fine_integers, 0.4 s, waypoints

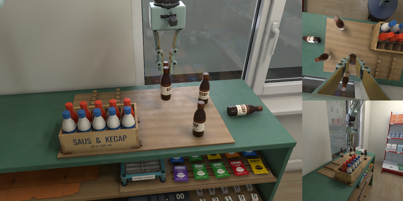R 811 -398 212, 1 0 -100, 1 100 0, 23. Base. Camera -77 -256 647, 83 -7 -55, -10 -99 -2
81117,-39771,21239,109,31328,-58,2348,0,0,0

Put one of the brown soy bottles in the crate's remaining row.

77912,-26183,27966,-28,31414,-29,0,-4,-3,2
